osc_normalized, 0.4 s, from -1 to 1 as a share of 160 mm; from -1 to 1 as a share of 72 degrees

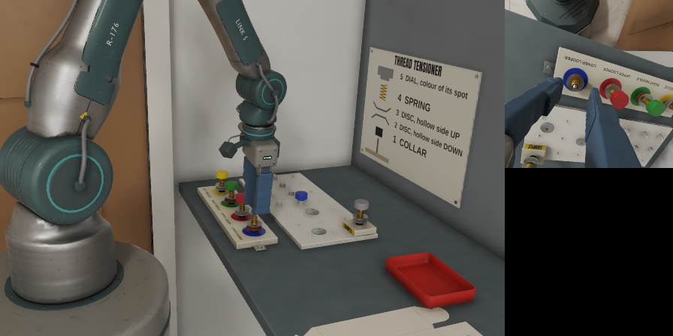R 435 -158 77, 9 8 -99, 76 64 12, 39. Base. Camera -550 -507 517, 89 32 -33, 34 -94 2

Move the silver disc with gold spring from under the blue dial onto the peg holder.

[-0.021, 0.004, -0.056, 0.005, 0.000, 0.000, 0.13, 0.000, 0.000, 0.000]
